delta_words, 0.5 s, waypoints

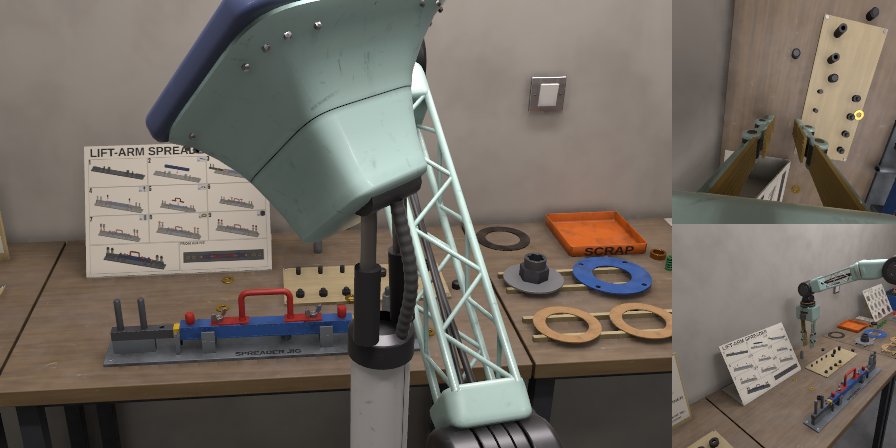R -27 763 1678, 1 100 -3, 13 -3 -99, 37. Base. Camera 869, 0 42 91, 100 0 0

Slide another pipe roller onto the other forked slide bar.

R left 18 down 26 away 40 tipaway 1 cw 3 tipleft 1 B500500500
